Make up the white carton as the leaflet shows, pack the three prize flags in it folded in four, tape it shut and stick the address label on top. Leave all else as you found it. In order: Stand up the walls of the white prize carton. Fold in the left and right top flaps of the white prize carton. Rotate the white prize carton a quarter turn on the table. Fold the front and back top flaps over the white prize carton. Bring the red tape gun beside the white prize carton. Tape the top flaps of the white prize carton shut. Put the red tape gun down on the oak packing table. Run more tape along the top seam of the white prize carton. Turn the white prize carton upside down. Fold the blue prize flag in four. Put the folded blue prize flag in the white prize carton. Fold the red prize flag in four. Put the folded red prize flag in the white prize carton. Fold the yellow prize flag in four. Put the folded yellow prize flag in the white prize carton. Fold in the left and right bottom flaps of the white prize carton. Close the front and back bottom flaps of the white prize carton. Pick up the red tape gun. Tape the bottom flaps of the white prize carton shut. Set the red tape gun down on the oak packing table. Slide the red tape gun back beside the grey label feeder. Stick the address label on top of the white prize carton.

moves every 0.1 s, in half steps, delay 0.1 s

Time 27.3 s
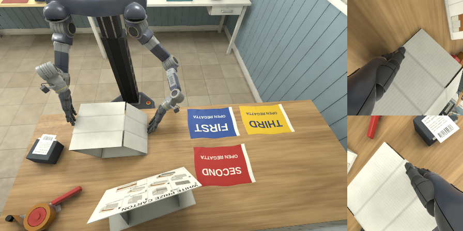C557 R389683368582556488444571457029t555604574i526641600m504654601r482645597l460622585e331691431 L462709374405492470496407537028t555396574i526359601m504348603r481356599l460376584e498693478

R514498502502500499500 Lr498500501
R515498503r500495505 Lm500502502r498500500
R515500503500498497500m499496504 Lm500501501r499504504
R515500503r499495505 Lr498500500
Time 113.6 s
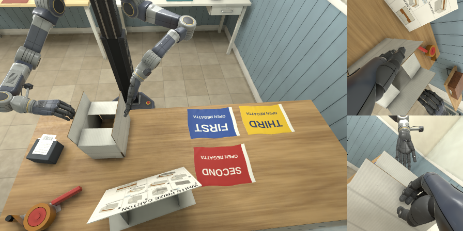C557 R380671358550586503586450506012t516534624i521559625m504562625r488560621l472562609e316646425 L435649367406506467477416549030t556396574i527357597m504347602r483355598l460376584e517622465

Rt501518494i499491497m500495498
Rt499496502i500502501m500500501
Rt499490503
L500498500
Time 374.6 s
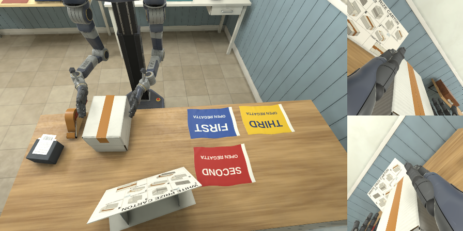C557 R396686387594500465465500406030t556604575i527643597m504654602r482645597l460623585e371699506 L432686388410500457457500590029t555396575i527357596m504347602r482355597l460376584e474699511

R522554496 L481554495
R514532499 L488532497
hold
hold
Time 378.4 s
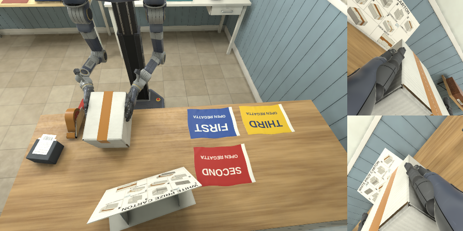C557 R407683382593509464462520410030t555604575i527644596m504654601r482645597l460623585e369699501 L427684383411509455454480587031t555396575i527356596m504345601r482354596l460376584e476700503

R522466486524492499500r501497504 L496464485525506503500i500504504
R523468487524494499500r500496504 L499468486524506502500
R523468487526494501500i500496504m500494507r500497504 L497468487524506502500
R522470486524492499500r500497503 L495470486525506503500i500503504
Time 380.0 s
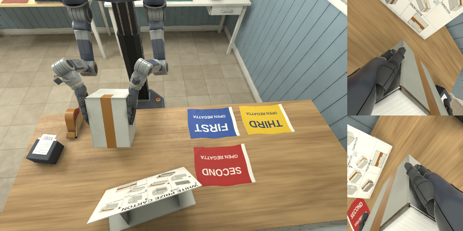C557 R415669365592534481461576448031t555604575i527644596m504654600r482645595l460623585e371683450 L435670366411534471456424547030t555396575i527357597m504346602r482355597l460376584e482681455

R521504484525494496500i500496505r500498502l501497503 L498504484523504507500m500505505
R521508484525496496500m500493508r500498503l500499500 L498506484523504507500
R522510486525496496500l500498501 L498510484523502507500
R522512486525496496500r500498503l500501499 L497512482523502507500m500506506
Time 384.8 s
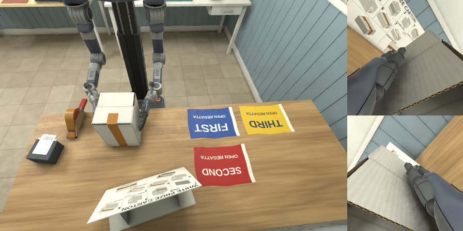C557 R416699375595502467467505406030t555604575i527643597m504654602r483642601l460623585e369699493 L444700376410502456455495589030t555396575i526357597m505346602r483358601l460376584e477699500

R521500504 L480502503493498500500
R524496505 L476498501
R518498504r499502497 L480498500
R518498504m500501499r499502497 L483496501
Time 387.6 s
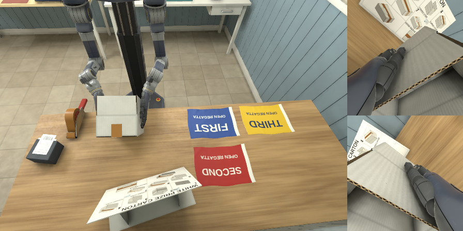C557 R427685372593523472464553423030t556604574i527643597m505654601r483645596l460623585e372696475 L446685373411524460454447571030t555396575i527356595m504346601r482355597l460378586e482696483

R520494500524494499500r500498503 L496494495524504505500i500502503m500504505r501503503l500497494
R520496500524496499500m499493507r500498503 L495496496524504505500i500503504r500502502l499498496
R519498498526496498500 L496498498524506505500l500501502
R519500498526494498500 L498500497524506505500r500503503l500503505
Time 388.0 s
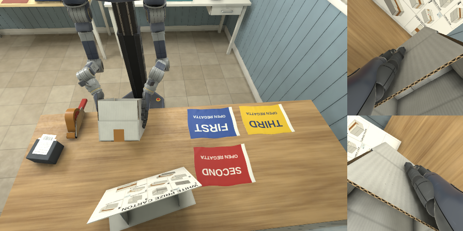C557 R428685371593529476462564433029t556604574i527643597m504653602r482645597l460623585e373694468 L448685372411529464454436561030t555396574i527356596m505346601r482354596l460375581e484694476

R519502498524494499500 L496502495525504506500m500505506l500502504
R519504498524494499500m500493508 L495504496525504506500i500504504r500504504
R519506498526496498500 L495506496524506505500
R519508498525496496500i500497504e504476462 L496508495525506506500r500504504
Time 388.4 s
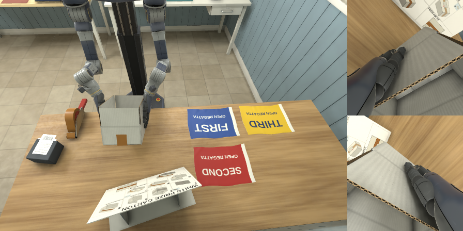C557 R430686369592534482462575446029t556604574i527643597m504654602r482645598l460623585e375690460 L450687370411534470455425548030t556396574i527356596m504346601r482354596l460376585e486690468

R519510498525496496500e502476463 L496510495525504506500m500505506r500504504
R519512498525496496500m500493507r500498502 L495512496525504506500r501505505
R519514498525496496500i500497503 L498514497525504506500i500504504
R519514498525496496500i500496504 L498516497523502507500m500506506r500504504l500499498
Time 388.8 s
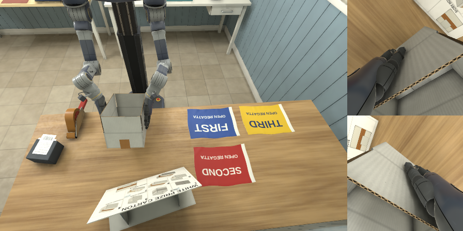C557 R432690368592538489461583461030t556604574i527644597m504654601r482645597l460623585e376685452 L451690369410538478456416533030t556396574i527356596m504346601r482355597l460377585e488685461

R519516498525496496500i500497503m500492508 L496518495523502507500i500504505
R519518498526498495500i500496504 L496518495525502506500i500505505
R519520498526498495500 L496520495523502507500i500504505r500503504l500500499
R519522498525498496500 L496522495523502507500
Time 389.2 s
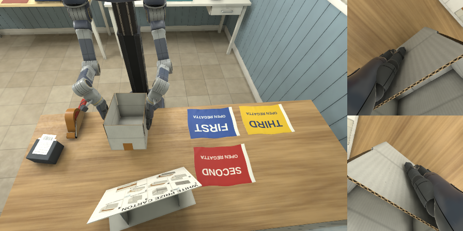C557 R434694367591540497460589478030t556604574i527644596m504654601r482645597l460623585e378679446 L453695368410541485457411517029t556396574i527357597m504346602r482355597l460377586e489680454

R519530498525498496500m500492509 L496530495523502507500r501503505
R519536498524500495500 L496538495523500507500r501504505
R517534499518500494500i500495505 L496536498519500508500l500499498
R517528502512500493500r500497503 L496528501510500507500i499504504l499499497
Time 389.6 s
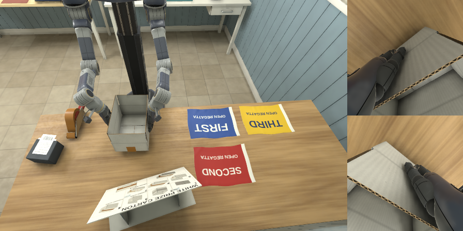C557 R436702365591542504459591494030t556604574i527644596m505654601r482645597l460623585e380673440 L455702366409542493458409500030t556396574i527357597m504347602r482355598l460378587e489674449

R516514505506500495500i499495505 L491514502r500503503
R514502505i499495506 L490504503m501505506
Rr500497503 Lr501503504l500498496
R511496504501500492500r500497504 L490502503500500507500l500498495
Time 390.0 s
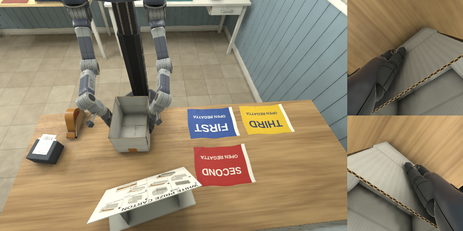C557 R436705365590542506458591497030t556604574i527644596m505654602r483645597l460623585e381671439 L456705366409542494458409498029t556396574i526357597m504347602r482355598l460378587e489672447

R511496504 Lm501505505r501503503l499497494
Li500503503m501504504r501507507l500498497
R511496504 L490500503m501504504r500503502l500501502
R491480504498500491500r500497503 L508482507m501504504r500502501l500502503
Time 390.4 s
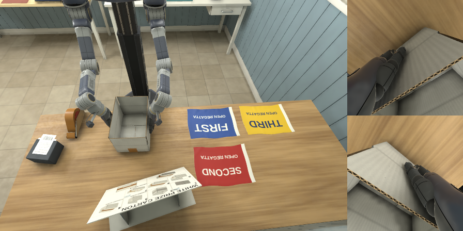C557 R436705365590542506458591497030t556604574i527644597m504654602r483645598l460623585e381671439 L456705366410542495458409497028t556396574i527358598m504348603r483357600l460375582e489672447

R468458507497500492500m499492508 L531460511496498508500r500502500
R460438513492502493500m499493506r500499500 L535440516489498506500i500502502r500501499l500500501
R468426517488502494500i500502497m500502498r500502498 L525428523487500503500i500498498m500498498r500498496e524506515
R477422520486500498500i500504495m501507493r500503497 L518422524486500501500i500497497m499496496r499496496
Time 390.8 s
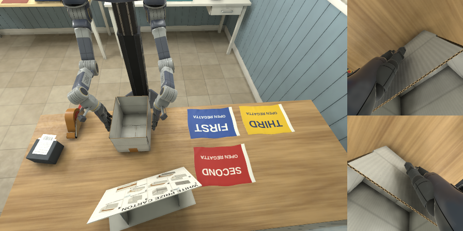C557 R430695367592540504461592493023t556604574i526639602m504645610r483642600l460623585e378673440 L462696368409540492460408502025t556396574i527360600m505351606r483359601l460376585e492673448

R483422521486498498500 L514420522486500501500i500497497m499496496
R485424519486500498500m500504496 L513422520486500501500
R482424519486500498500i500501499 L513424520486500498500
R479438519485494504500 L509438521485506494500
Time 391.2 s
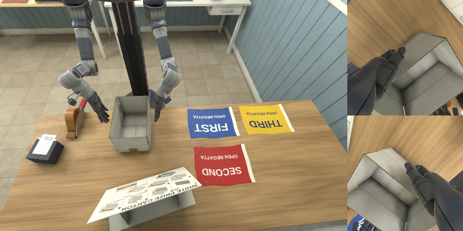C557 R427678371592539499461591483029t556604574i526643597m504653602r483645598l460623585e377675441 L465678373409539487460409512029t556396574i527357597m504347602r482355597l460377585e495673450

R478458517483486511500 L505458519483514488500
R479478516481480515500 L502478516484520482500
R480492513482478519500 L499492516486522478500
R480500513483478521500 L498498517486522478500
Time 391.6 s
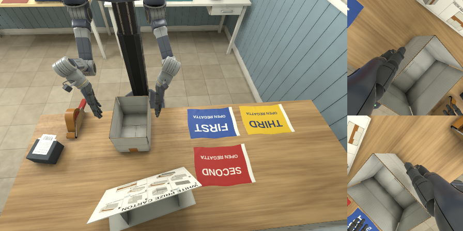C557 R422670374588547504456583466029t556604574i526643597m504653602r483645598l460623585e375674440 L466671377412548492452417528029t556396574i527357597m504347602r482355597l460377585e497672450

R481500515482478519500e478500497 L497500515486522478500
R479500516482478519500 L497502515486522478500
R478500514483478521500 L497500515484522479500
R478502514483478521500 L498500517483522478500
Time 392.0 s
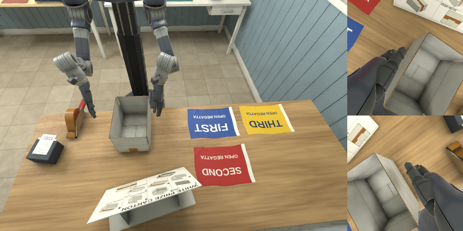C557 R417671377578562510452570448029t556604574i526643597m504653602r483645598l460623585e370674440 L466672380421562500445430545029t556396574i527357597m504347602r482355597l460377585e499672451

R481502515482478519500 L498500517485522477500
R481500515482478519500 L497500515486522478500e515498506
R482500516483478521500 L495500516486522478500
R481500517483478521500 L498500517486522478500
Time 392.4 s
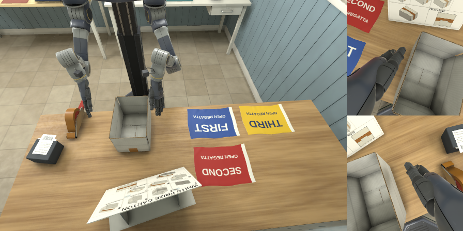C557 R412672380565575513452554431029t556604574i526643597m504653602r483645598l460623585e366675441 L466672383434575505444446562029t556396574i527357597m504347602r482355597l460377585e501673453

R482500516482478519500 L498500517486522478500
R481500515482478519500 L496500518485522477500
R479502516483478521500 L495502516485522477500
R479502516481480522500 L495502516486520478500
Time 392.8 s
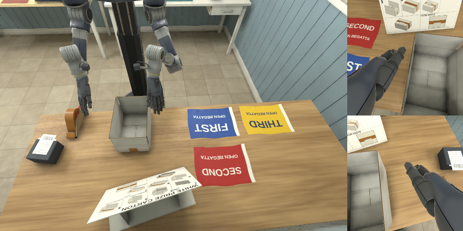C557 R408673383550585512458536417029t556604574i526643597m504653602r483645598l460623585e363676443 L466673387449586505448464577029t556396574i527357597m504347602r482355597l460377585e503674455

R482500516481478522500 L496500518486520478500
R483502518483478521500 L496502518486522478500
R481502517482478519500 L496502518486522478500
R481502517482478519500 L496502518484522479500
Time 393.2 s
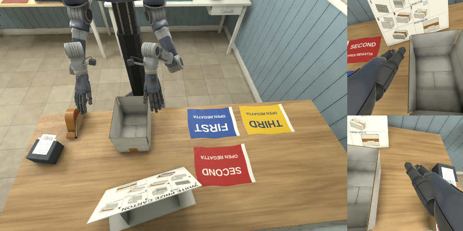C557 R403674386534594506469518407029t556604574i526643597m504653602r483645598l460623585e358679446 L466674390465594502457482588029t556396574i527357597m504347602r482355597l460377585e505676458

R481502517483478521500 L496502518484522479500
R481502517483478521500 L496502518485522477500
R482502516482478519500 L496502518485522477500
R481502517482480519500e475512527 L497502520486522478500
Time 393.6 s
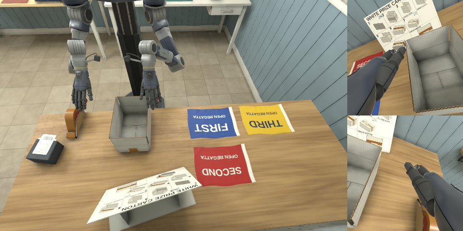C557 R398675389518598497484500401029t556604574i526643597m504653602r483645598l460623585e354682451 L466675393482598495471500596029t556396574i527357597m504347602r482355597l460377585e507678462

R481502517483480521500 L497502520486522478500
R482504519483478521500 L496504518486522478500e515508523
R482504519483478521500 L496504518486520478500
R487502513490486513500 L498502514491514484500
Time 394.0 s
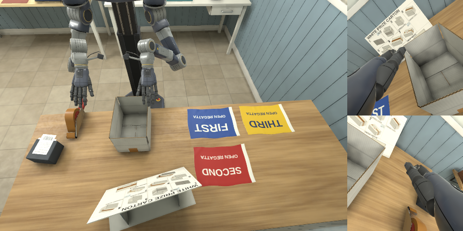C557 R393676392504599486502486401029t556604574i526643597m504653602r483645598l460623585e349685457 L466676397498599486489514598029t556396574i527357597m504347602r482355597l460377585e509680467

hold
hold
R500500500500500500500
Ll500499498
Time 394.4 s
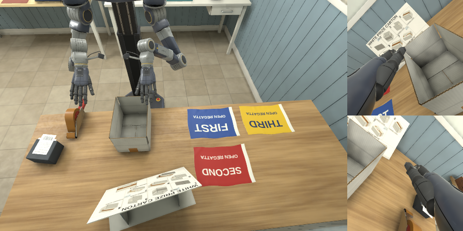C557 R392676393501599483506483402029t556604574i526643597m504653602r483645598l460623585e348687460 L466676398502599483494517598029t556396574i527357597m504347602r482355597l460377585e510681470

Lt507505502i499503503m500501501
Lt521527516i498509510m500510509r501504504
L500498503t517556535i496523520m500526518r503515513l502502503
Lt488581544i496532522m500532518r504520516l506507508
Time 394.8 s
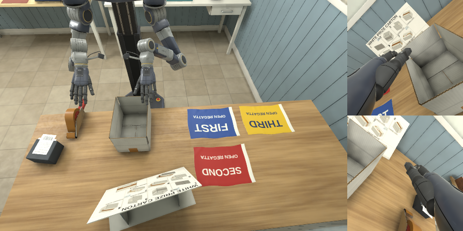C557 R392676393501599483506483402029t556604574i526643597m504653602r483645598l460623585e348687460 L466676398501599483493517598038t570411584i525363604m504353609r483358600l460378587e510681469

Lt443589533i497523515m500528512r504524515l510514513
Lt445562515i498513507m500518506r503522512l508511510
Lt468529501i499506502m500513502r501517507
Lt489512497l502505504
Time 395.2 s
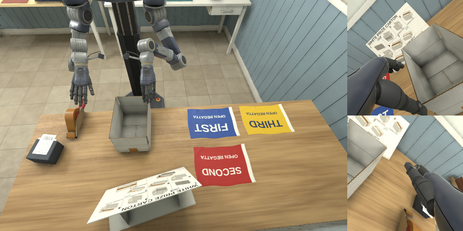C557 R392676393501599483506483402029t556604574i526643597m504653602r483645598l460623585e348687460 L466676398501599483493517598096t524505625i521391623m504388625r487387620l470392599e510681469

Lt493505498
Rt507495503i500497504m500499501
Rt521473517i498487514m500493507r501496504l500500501
Rt517443535i496479519m500478516r502486513l503496505 Li500496499
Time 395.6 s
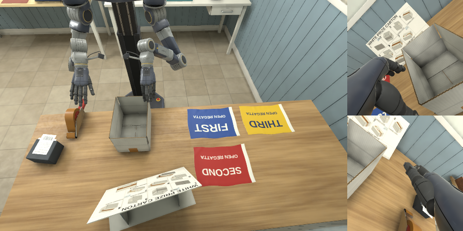C557 R392676393501599483506483402031t560601576i526642599m504653603r483645598l460623585e348687460 L466676398501599483493517598096t515512623i521398625m504393625r487393621l471396602e510681469

Rt488419545i495472520m500464519r504475519l507490512
Rt443411532m500464514r504471517l510485515
Rt448440515i498484508m500477506l508488511
Rt463467500m500489502r501487505l504494504
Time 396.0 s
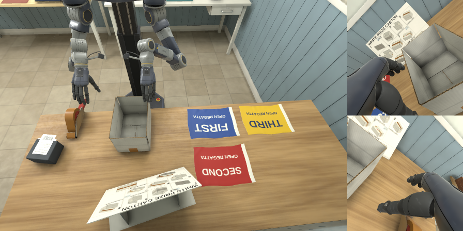C557 R392676393501599483506483402090t539508626i521613621m504613624r487615618l469611598e348687460 L466676398501599483493517598096t515512623i521394624m504393625r487393621l472396602e510681469

Ri500495502l502496503
Rt493495498
B500502500
B500507500
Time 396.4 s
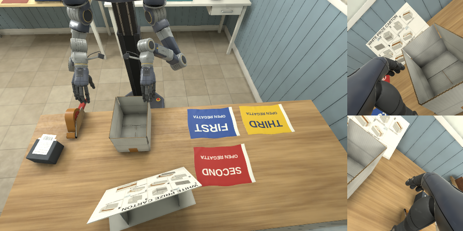C557 R392676393501599483506483402096t516488623i521606624m504606625r487607622l472605602e348687460 L466676398501599483493517598096t515512623i521394624m504393625r487393621l472396602e510681469

B500514500
B501521500
B501529500
B501536500
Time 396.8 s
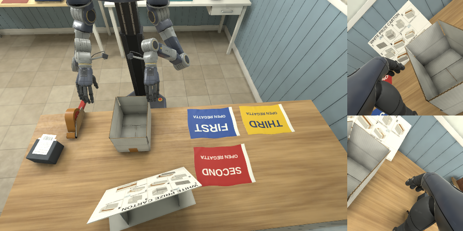C557 R399676393501599483506483402096t515488623i521606624m504606625r487607622l472604602e353687461 L473676398502599483493517598096t515512623i521394624m504393625r487393621l472396602e516681470

B501542500
B501547500
B501552500
B501556500
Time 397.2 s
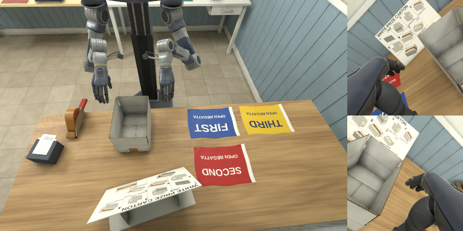C557 R419676394501599483506483402096t515488623i521606624m504606625r487607622l472604602e372687461 L493676399502599483493517598096t515512623i521394624m504393625r487393621l472396602e534681470

B501560500
B501563500
B501566500
B502567500
